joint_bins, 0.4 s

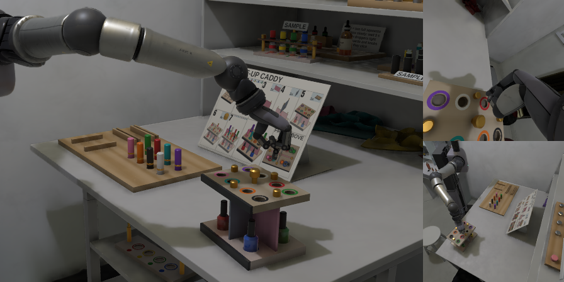R joints 62 117 92 72 -86 -38 26, 200 -732 955, 0 1 -100, 43 -90 -1, 0, tips 18 37 70, 14 42 105, 5 36 64, -9 33 56. Torso joints 793. Base. Camera -838 -1145 1327, 84 46 -30, 48 -88 2

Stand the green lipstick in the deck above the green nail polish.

128 128 128 128 128 128 128 244 125 94 145 132 151 126 128 165 155 128 128 128 128 128 128 128
